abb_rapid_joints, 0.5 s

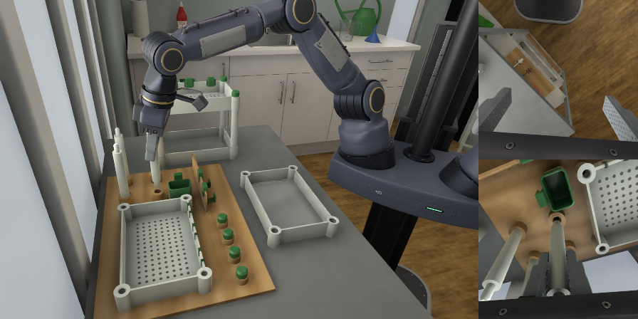R joints 24 36 -8 57 -19 68 32, 534 -557 140, 11 -18 -98, 86 52 0, 19. L joints -37 12 -2 91 -16 89 37, 366 90 292, 0 0 -100, 0 100 0, 110. Torso joints 503. Base. Camera 991 -99 506, -76 -39 -52, -48 88 4
T_ROB_R: MoveAbsJ [23.9,35.7,-8.2,56.5,-19.2,67.9,32.2], vmax, fine, tool0;
T_ROB_R: g_MoveTo 18.9;
T_ROB_L: MoveAbsJ [-37.0,11.5,-2.2,90.9,-15.9,89.4,36.6], vmax, fine, tool0;
T_ROB_L: g_MoveTo 110.0;
Set_torso [503.3];
Set_base [0.0,0.0,0.0];

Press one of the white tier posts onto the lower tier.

T_ROB_R: MoveAbsJ [14.9,31.2,-6.4,57.8,-23.3,75.1,40.8], vmax, fine, tool0;
T_ROB_R: g_MoveTo 0.0;
T_ROB_L: MoveAbsJ [-37.0,11.5,-2.2,90.8,-15.9,89.5,36.6], vmax, fine, tool0;
Set_base [0.0,0.2,0.0];
